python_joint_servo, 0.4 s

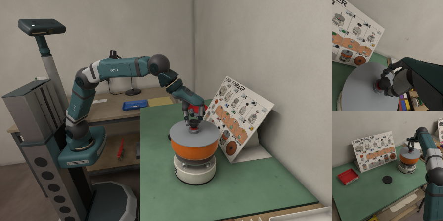R joints 29 26 60 57 0, 636 -297 238, 0 0 -100, 88 -48 0, 7, tips 0 32 124, 31 63 125, 6 45 70. Torso joints 413. Camera 519 -873 575, 3 90 -44, 99 -7 -8
arm.servo_j([0.500, 0.458, 1.044, 0.993, 0.000])
arm.gripper.move(0.007)
arm.move_thumb(0.000, 0.032, 0.124)
arm.move_index(0.031, 0.063, 0.125)
arm.move_middle(0.006, 0.045, 0.070)
torso.move(0.413)

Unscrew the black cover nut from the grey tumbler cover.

arm.servo_j([0.500, 0.458, 1.044, 0.991, 0.000])
arm.gripper.move(0.013)
arm.move_thumb(0.000, 0.026, 0.124)
arm.move_index(0.031, 0.069, 0.125)
